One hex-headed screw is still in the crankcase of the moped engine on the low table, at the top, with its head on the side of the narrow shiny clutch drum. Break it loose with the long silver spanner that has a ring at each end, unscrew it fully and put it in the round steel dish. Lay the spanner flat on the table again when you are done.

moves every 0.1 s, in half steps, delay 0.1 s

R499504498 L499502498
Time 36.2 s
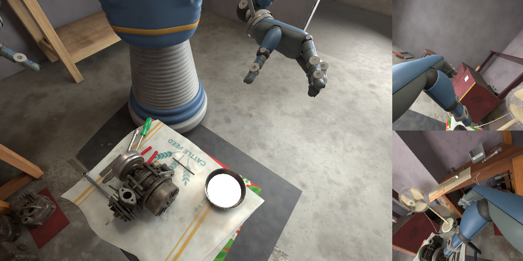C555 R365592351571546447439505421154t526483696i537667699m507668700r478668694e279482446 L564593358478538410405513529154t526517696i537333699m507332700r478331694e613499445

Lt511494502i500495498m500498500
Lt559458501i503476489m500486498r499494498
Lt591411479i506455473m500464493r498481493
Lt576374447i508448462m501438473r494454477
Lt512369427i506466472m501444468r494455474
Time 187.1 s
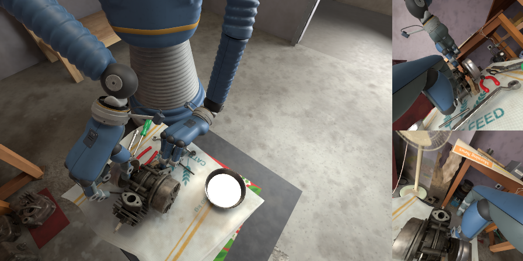C555 R441645298501600491439493421029t526536698i528613700m511570620r481565607e384520382 L473670326464571439548570553000t536431629i532424698m510430619r482435606e534545402

R505538509 Li501513495
R502524509t502503500
R505510509t502504500 Li500512495
R508500517t502504500 Li501512495
R510488520 Li500512495
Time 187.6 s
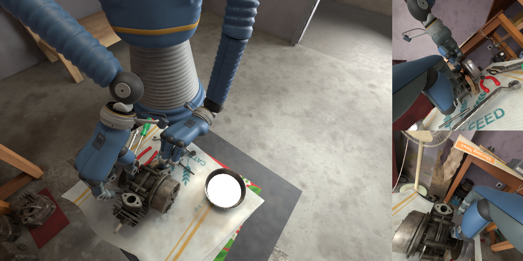C555 R442651301500599490439492421028t526537698i528613700m511570620r481565607e386525383 L473670326464571439548570553000t536431629i532424698m510430619r482435606e534545402

R500462500t501500500e488476497 Li500511496
R485444474t500499500e482464496
R480452465e485474497
R486482476 Li500512495
R498528494
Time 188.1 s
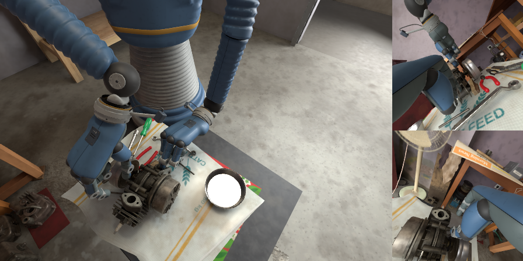C555 R441643298500599490439492421028t527537698i528613700m511570620r481565607e384520382 L473670326464571439548570553000t537430629i532423698m510430619r482435606e534545402

R502560506
R503558510 Li500511496
R503538510
R499524508 Li500511495
R502512509 L502528506i500512495
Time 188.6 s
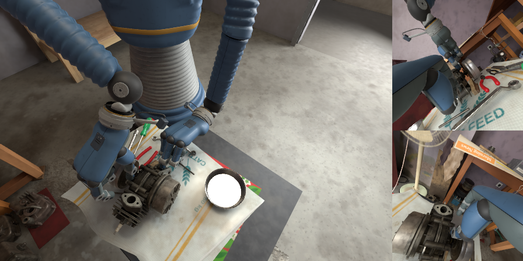C555 R442650300500600491439493421030t526535698i528613700m511570620r481565607e386525383 L473670326464571439548570553000t537430629i531422699m510430619r482435606e534545402

R509500518t501503500
R510490520 L502528506i500512495
R500462500t500501500
R485442474t500499500
R480450465 Li499511496
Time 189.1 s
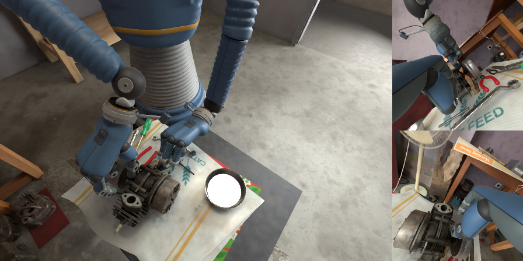C555 R443647302500599489439491421028t527538698i528613700m511570620r481565607e386523382 L473670326464571439548570553000t537430629i531420699m510430619r482435606e534545402

R486480476 L501528504
R496528495 Li500513495
R502562506 L501528502i502517493
R503560510
R505538509 Li502518493
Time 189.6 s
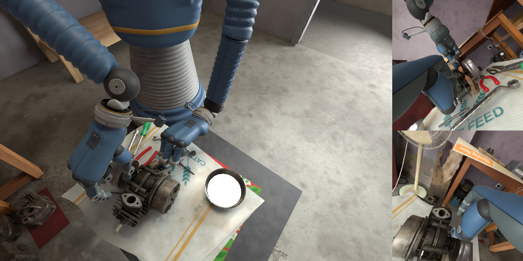C555 R442647299500600491439493421031t525535698i528613700m511570620r481565607e385522382 L473670326464570439548570553000t537430629i531420699m510430619r482435606e534545402

R502520509t501503500 Li504521492
R505508509 Li502518493
R509500518 L502530506
R513494523
R510492520 Li502515494
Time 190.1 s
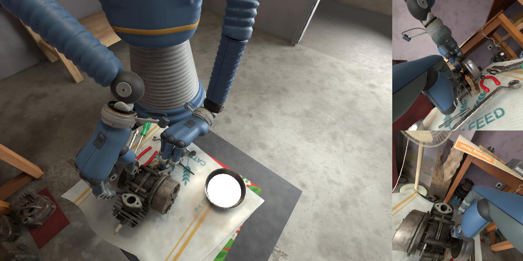C555 R443651301500599490439492421028t526537698i528613700m511570620r481565607e386524383 L473670325464570439547570553000t537430629i532423698m510430619r482435606e534545402

hold
R501502504
Li501514494
hold
Li502515494
hold
hold
R497502500
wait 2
R497504500
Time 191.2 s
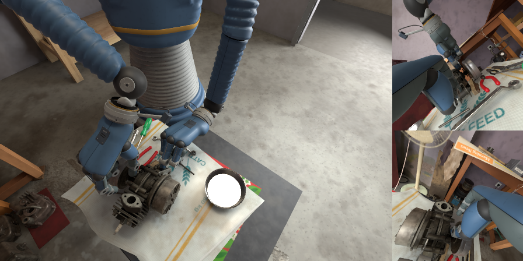C555 R444649304500599490439492421028t526537698i528613700m511570620r481565607e386523382 L473670325464570439547570553000t536431629i532423698m510430619r482435606e534545402

Li501514494
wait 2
R498496501498498501500 Li501513494
R498488501495494504500 Li501512495
R500474503487488510500e499480498
R501464504480482513500 Li500511495
R502460506475476517500t500499500 Li500510495
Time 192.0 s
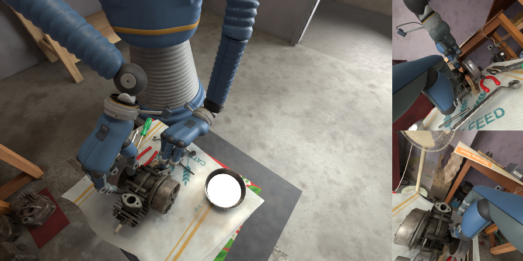C555 R444647304498599486443487419028t526537698i528613700m511570620r481565607e386521382 L473670325464570439547570553000t536431629i532423698m510430619r482435606e534545402

R502460506472474519500 Li500510496
R504468505473472521500 Li499509496
R502474503472472522500 Li499508496
R502480503473474521500 Li499508496
R504482502475476520500 Li499507497
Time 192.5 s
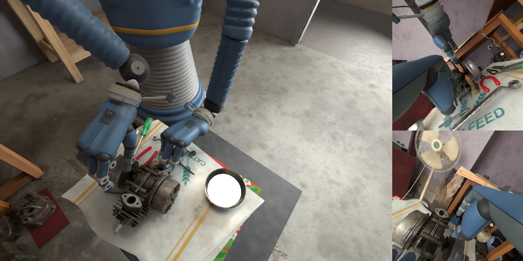C555 R444638304489593465462463415029t526537698i528613700m511570620r481565607e387515382 L473670326464570439547570553000t536431629i532423698m510430619r482435606e534545402

R503486500480482516500 Li498507497
R502492499486488511500 Li498506497
Li498506497
R500502500 Li498506497
R500502500500498500500 Li498505497
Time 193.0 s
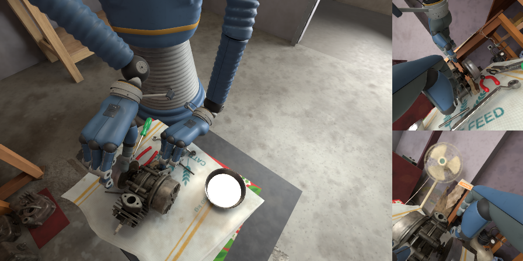C555 R444635303486587452475450417029t526536698i528613700m511570620r481565607e391514382 L473670326464570439548570553000t537431629i531422699m510430619r482435606e534545402

hold
Li497504498
hold
Li497504498
R499504498t501501500i499501500 Li497504498
Rt524510500i500513501m499501504r500500501
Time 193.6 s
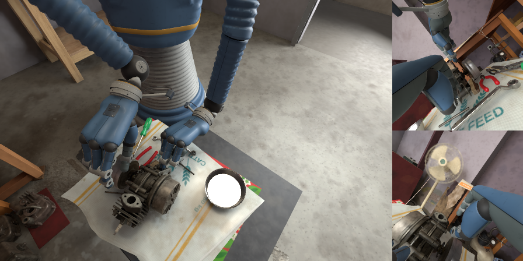C555 R444635303486587452476450417029t526537698i528613700m511570620r481565607e391514382 L473670326464571439548570553000t537430629i531421699m510430619r482435606e534545402

Rt563538489i501552496m497519551r499501528 Li497504498
Rt579569465i506590475m494588580r495537572 Li497503498
Rt554590440i516590458m495657540r490618572
Rt500591431i514553466m500647483r489657514
Rt483557454i512522481r494617472 Li497503498
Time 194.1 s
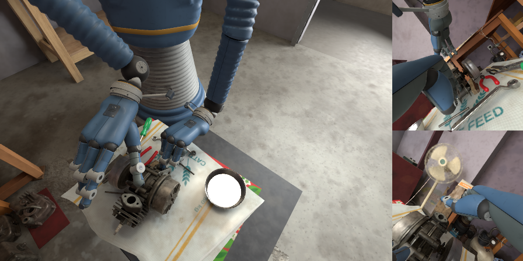C555 R444635303486586452476450417058t617623650i539715668m504699695r473648694e391514382 L473670326464571439548570553000t537430629i531420699m510430619r482435606e534545402

Rt491521481i505507493m503516487r500535481
Rt500498502i497486514m501489510r501501499
Rt497476517i486440540m499424534r501467519 Li497502498
Rt480456522i485389543m500357503r505391517
Rt461440512i493383521m503361448r510355462
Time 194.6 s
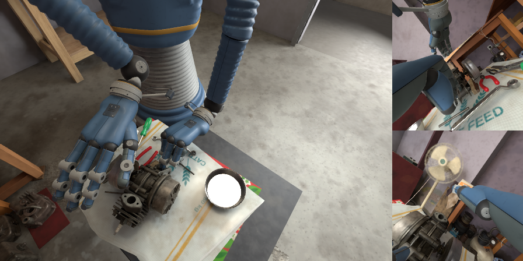C555 R444635303486587452476450417013t597645634i534684691m507685698r471696680e391514382 L473670326464571439548570553000t537430629i531420699m510430619r482435606e534545402

Rt447436491i501416499m504420426r510394422
Rt463456489i503459492m503478455r505463432 Li496502498
Rt478476492i501488497m501495486
Rt491497493m500499492r500500492
Rt496498498i500498500
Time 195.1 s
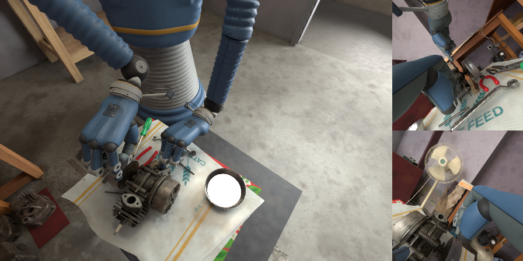C555 R444635303486587452476450417000t540572631i532579699m511570625r482564609e391514382 L474670326464571439548570553000t537430629i531420699m510430619r482435606e534545402

R498508497t498499498
R498514497
R497526492
R497538490
R496544488500502500500 Li496502498
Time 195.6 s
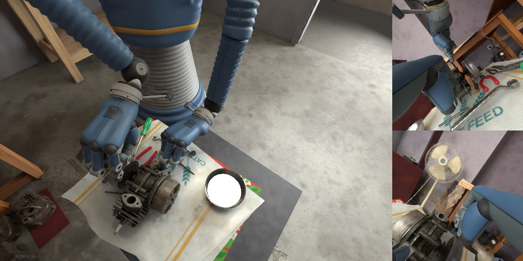C555 R444637303486587452476450417000t537570629i532577699m510570620r482565607e391515382 L474670326464571439548570553000t537430629i531419699m510430619r482435606e534545402

R495544487
R495538491
R497528492
hold
hold
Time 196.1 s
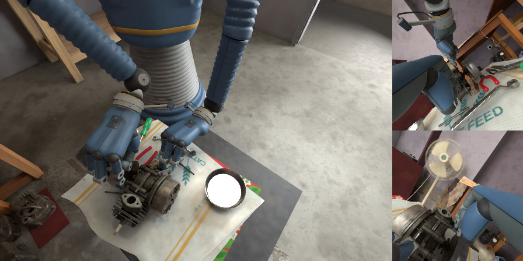C555 R444644301485587452475450417000t537570629i532577699m510570620r482565607e393522383 L474670326464571439548570553000t537430629i531419699m510430619r482435606e534545402

R499504498
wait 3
R496520495 Li496502499
R496536495
R500538503 Li496501499
R507524512 Li497503498
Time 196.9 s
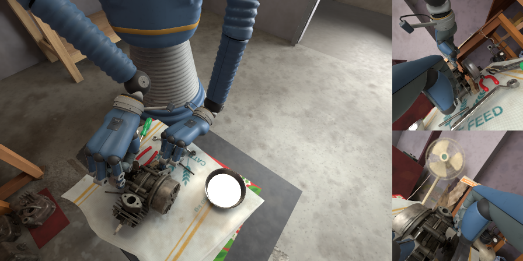C555 R443647300485587453475450417000t537570629i532577699m510570620r482565607e394524383 L474670326464571439548570553000t537430629i531418700m510430619r482435606e534545402

R509506518
R510494515
R508492514 Li497504498
R508494514
R505498509i500497499
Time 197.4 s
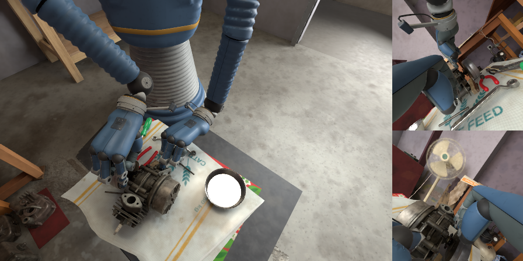C555 R445648303486586452475450417000t537570629i531579699m510570620r482565607e395525384 L474670326464571439548570553000t537430629i531419700m510430619r482435606e534545402

R502502506
Ri500496499
hold
Ri501495498
hold
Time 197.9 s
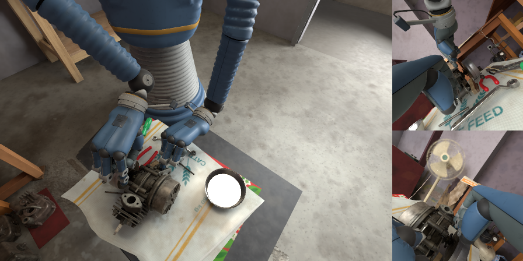C555 R445647304485586452475450417000t537571629i531579699m510570620r482565607e395524384 L474670326464571439548570553000t537430629i531419699m510430619r482435606e534545402

R501506504i501494498
R506508511i500498499e498506501
R508510517i500497499e504508502
R509514518i500496499
R506510518i500498500
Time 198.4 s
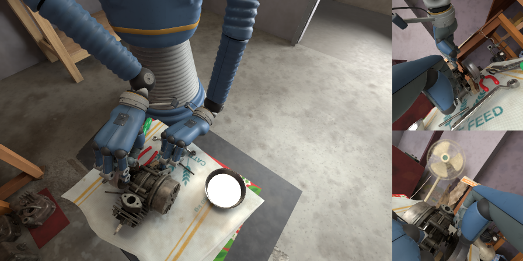C555 R447647306486587452475450417000t537571628i532578699m510570620r482565607e395524384 L474670326464571439548570553000t537430629i531419699m510430619r482435606e534545402

R508500517i501495498
R501490507i501493498
R493482491
R480484468500500500500i500498500
R472498451i500502501
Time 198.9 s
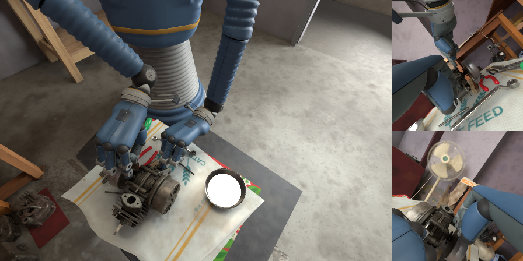C555 R447645307486586452475450417000t537571628i532574697m510570620r482565607e395523384 L474670326464571439548570553000t537430629i531419699m510430619r482435606e534545402

R473508455i500502501
R482510471
hold
hold
Li498504498
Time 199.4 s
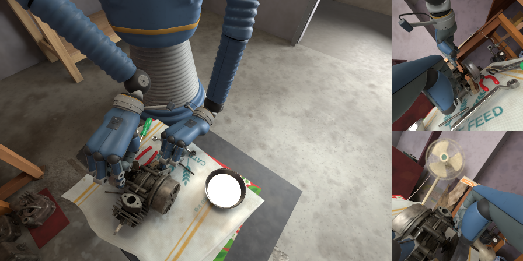C555 R444645301486587452475450417000t537570629i532577699m510570620r482565607e393523383 L474670326464571439548570553000t537430629i531419699m510430619r482435606e534545402

hold
R499506498
R495516491
R492526486
R495540494
R502542509
R513522526
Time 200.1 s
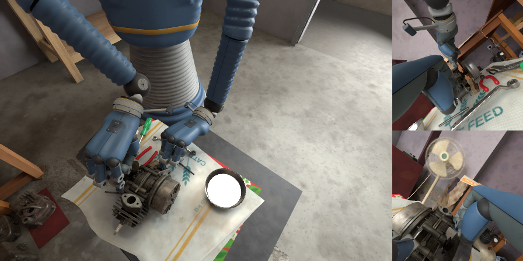C555 R443648299485587452475450417000t537570629i532577699m510570620r482565607e394525384 L474670326464571439548570553000t537430629i531419699m510430619r482435606e534545402

R520498535
R520488535i500498499
R516486523i500497499
R514492522
R513502523i501495498
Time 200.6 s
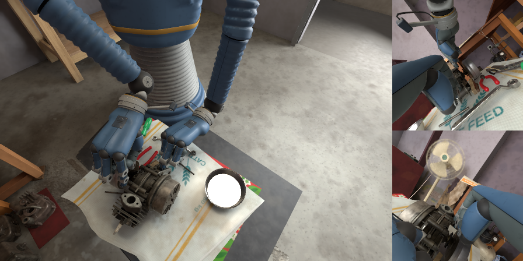C555 R445648304486586451475449418000t537571629i531581700m510570620r482565607e395525384 L474670326464571439548570553000t537430629i531419699m510430619r482435606e534545402

R513514526i501494498 Li498503498
R513522526
R508516519i500497499
R507506515e500500500
R494488492i501493498
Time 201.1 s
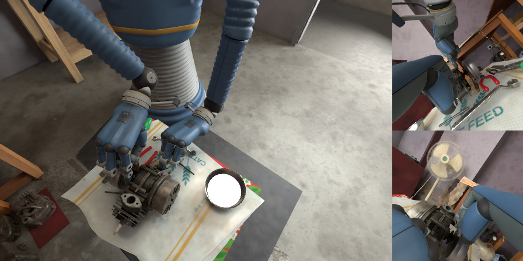C555 R448647308485586451475449418000t537570629i531580699m510570620r482565607e397525384 L474670326464571439548570553000t537430629i531419699m510430619r482435606e534545402

R480478468i501492497 L500530503
R466490440i500499500
R463520437i500501500
R476546460i499503501
R493550491
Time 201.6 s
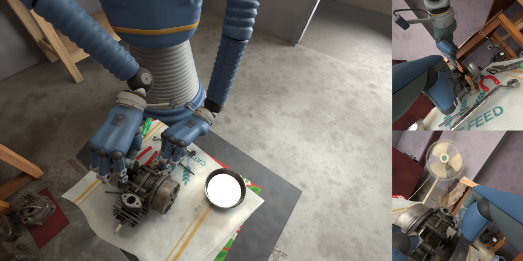C555 R444646302485587452475450417000t537571629i532575698m510570620r482564607e394523383 L474670326464570439548570553000t537430629i531419699m510430619r482435606e534545402

R512526521i500501500
R520500538i500497499
R520490535i500497499
R514486524
R513490520i501496499
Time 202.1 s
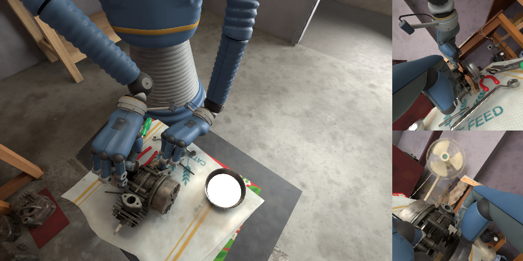C555 R445649303486586451475449418000t537571628i531583700m510570620r482564607e395526384 L474670326464570439548570553000t537430629i531419700m510430619r482435606e534545402

R513500523i501497499 Li498504498
R514514524i501494498
R511522524i501491497
R508514519
R507504515
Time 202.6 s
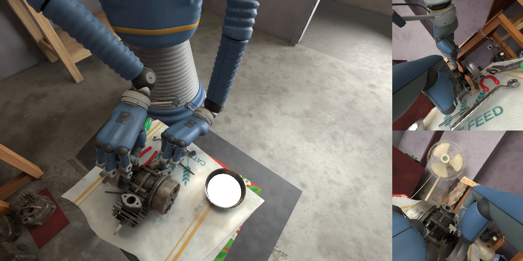C555 R447647307485586451475449418000t537570629i531579699m510570620r482564607e396525384 L474670326464570439548570553000t537430629i531419700m510430619r482435606e534545402

R495490494
R481480466i501493498e478480494
R466490440i500499500e476490496
R465520439i500502501e482514499
R475546461
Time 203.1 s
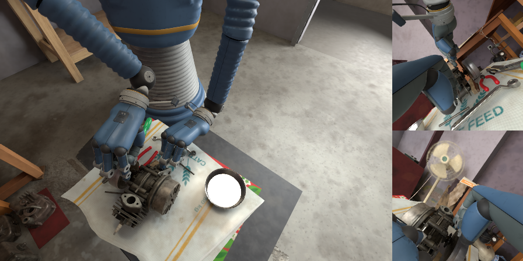C555 R446645304485586452475449417000t537570629i532574698m510570620r482564607e394523383 L474670326464570439548570553000t537430629i531419700m510430619r482435606e534545402

R493550491
R510526520
R521498537 Li498505498
R520490535i500497499
R515486526
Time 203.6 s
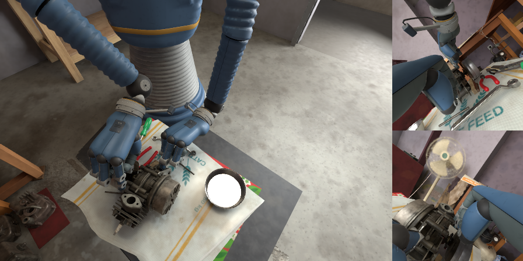C555 R444650302486586452475450417000t537571628i531580699m510570620r482564607e394527384 L474670326464570439548570553000t537430629i531419700m510430619r482435606e534546402

R514492522i500495498
R513502523i501494498
R514514524
R511522524i501494498
R509516521i500497499 Li499506497
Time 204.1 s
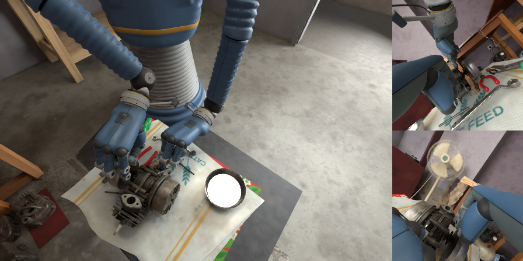C555 R447647307486586451475449417000t537571628i531580699m510570620r482564607e396525384 L474670326464570439548570553000t537430629i531418700m510430619r482435606e534546402

R507504515i501491497
R495486494i502486496
R482474468
R473482453i501496498
R472498451i500501500
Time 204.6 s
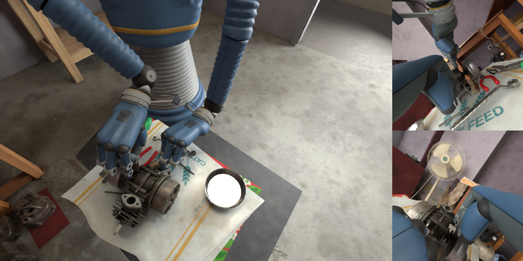C555 R447646307485586451475449418000t537570629i532575698m510570620r482564607e396523384 L474670326464570439548570553000t537430629i531419700m510430619r482435606e534545402

R480510468
Ri499502501
hold
hold
R500512500 Li499507497
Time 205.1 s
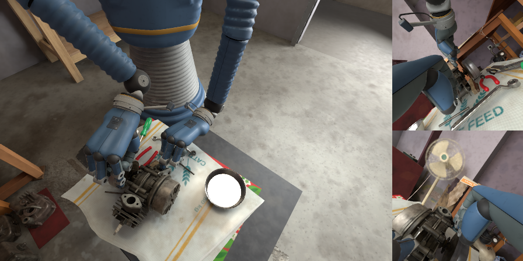C555 R443645301486587452475450417000t537570629i532577698m510570620r482564607e393523383 L474670326464570439548570553000t537430629i531419700m510430619r482435606e534545402

R500518503
R503522510
R508518517
R511514524
R513510526e510508503
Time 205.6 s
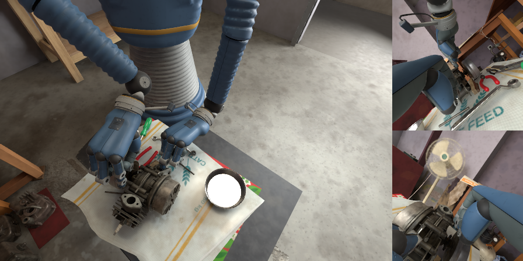C555 R444647302486587452475450417000t537570629i532577699m510570620r482564607e394524384 L474670326464570439548570553000t537430629i531419699m510430619r482435606e534545402

R510510520i500498499e507506502
Re504506502
R503512508
hold
hold
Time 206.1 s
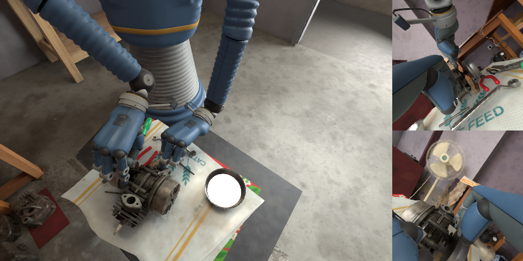C555 R446647305485586451475449418000t537570629i531580699m510570620r482564607e395525384 L474670326464570439548570553000t537430629i531419699m510430619r482435606e534546402

Ri501496499
Ri501495499
Ri501494498
Ri501492497
Ri501493498
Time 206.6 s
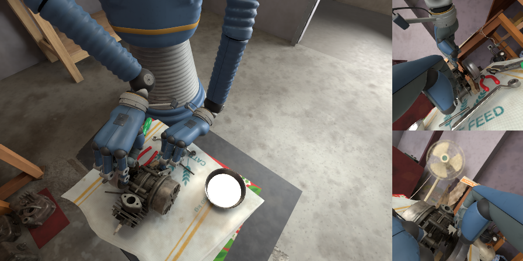C555 R446647305486586451475449418000t537571628i531581700m510570620r482564607e395525384 L474670326464570439548570553000t537430629i531419699m510430619r482435606e534546402

R502514506i501492497
R505514513
R507514515
Ri502491497
Ri502490497 Li499506497
R500514503i502487495
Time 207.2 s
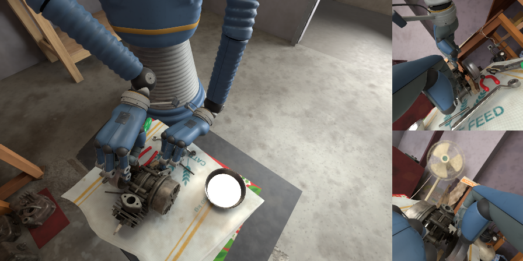C555 R447647307486586451475449418000t537571628i531579699m510570620r482564607e396525384 L474670326464570439548570553000t537430629i531419699m510430619r482435606e534546402

Ri501490496
hold
R501516507i502489496
R504516512i502489496
R506516518
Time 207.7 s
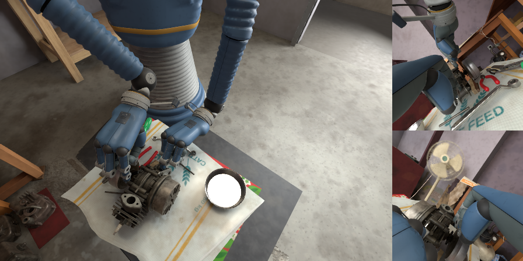C555 R447647307485586451475449418000t537571628i531578699m510570620r482564607e396525384 L474670326464570439548570553000t537430629i531419699m510430619r482435606e534546402

R506514518i502489496
hold
hold
Ri500501500
Ri499503501
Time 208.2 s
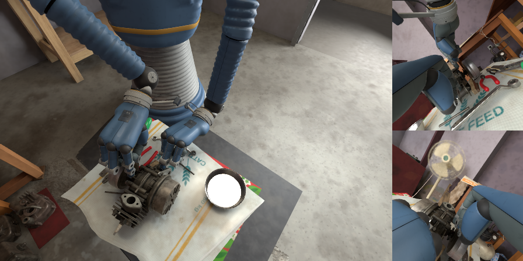C555 R448649309486586451475449417000t537570629i533572697m510570620r482564607e396526384 L474670326464570439548570553000t537430629i531419699m510430619r482435606e534546402

Ri499505502
R499504498
R500504500
R505500506
R506496511i500499500
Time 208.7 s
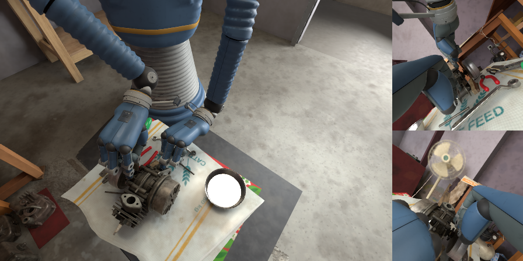C555 R448649309486586452475450417000t537571629i532578699m510570620r482564607e396526384 L474670326464570439548570553000t537430629i531419699m510430619r482435606e534545402

R501482502
R492474486
R481472466
R473484455
R472500451
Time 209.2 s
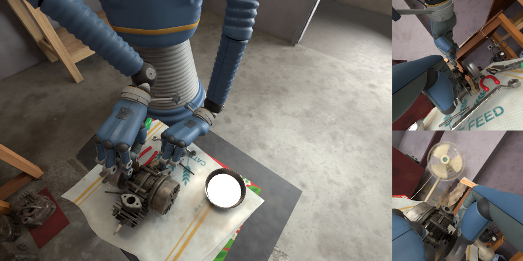C555 R447644308486586452475450417000t537570629i532577698m510570620r482564607e395522384 L474670326464570439548570553000t537430629i531419699m510430619r482435606e534546402

R473514455
R482516471
hold
hold
hold
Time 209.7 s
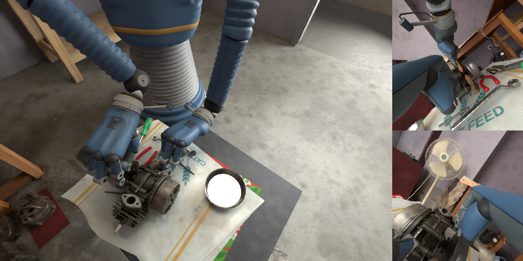C555 R443645301486587452475450417000t537570629i532577698m510570620r482564607e393522383 L474670326464570439548570553000t537430629i531419699m510430619r482435606e534545402

R501520502
R505532506
R511534517
R515522529
R518508532
R519506534
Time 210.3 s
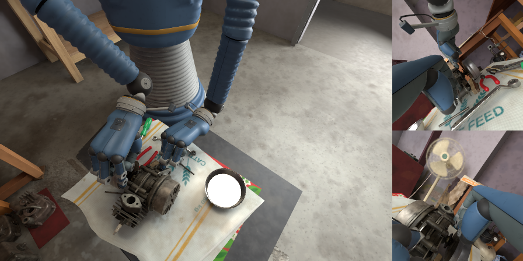C555 R444649302485586452475449417000t537570629i531579699m510570620r482564607e395526384 L474670326464570439548570553000t537430629i531419699m510430619r482435606e534545402

R520506535i501494498e511502501
R521506537i501491497e511502501
R516496530i502490497e507492499
R504482512i501494498e500478497 L498530504
R488474484e491470495
